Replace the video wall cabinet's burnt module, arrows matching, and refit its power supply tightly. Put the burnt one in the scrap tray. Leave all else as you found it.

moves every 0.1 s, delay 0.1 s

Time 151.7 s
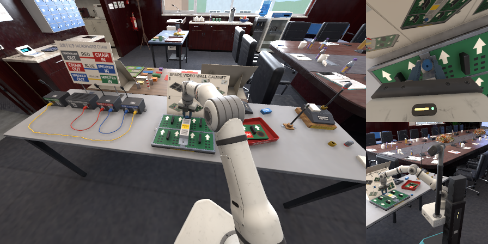C545 R507642403499600499596501473032e530555319

R500499500501441500500
R500500500500441500500
R500500500500441500500
R500500500500441499500
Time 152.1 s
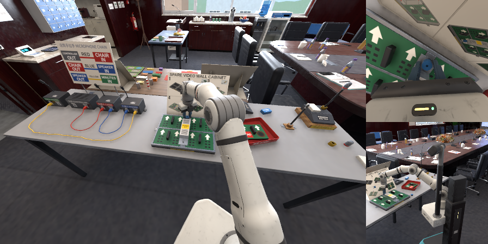C545 R507642404498600499574502567032e530555319

R500499500500441499500
R500500500500440500500
R500500500500440500500
R500499500501441500500
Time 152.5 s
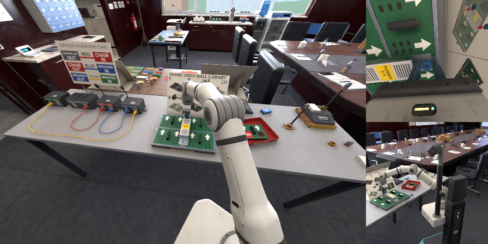C545 R507642404499600499505501600032e530555319

R499500500500441500500
R500500499500441500500
R500500500500441500500
R500499500501441500500
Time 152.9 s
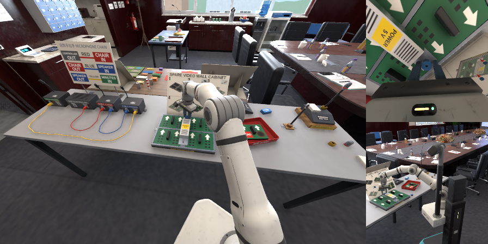C545 R507642403498600499418499558032e530555319

R500500500500445500468
R500500499500465500500
R500500500
R500500500500498500500
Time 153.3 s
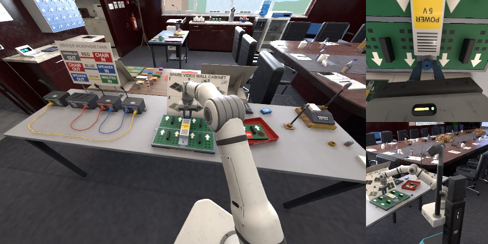C545 R507642404499600499400499499028e530555319

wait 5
R500501500
hold
hold
R500501500500525500500
R500501500500550500500
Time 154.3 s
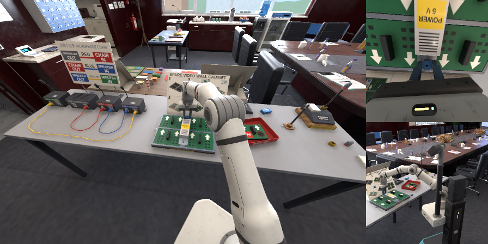C545 R508642404499600499401499511027e530555319

R500501500500559500500
R500501500500559500500
R499501500500560500500
R499501500500560500500
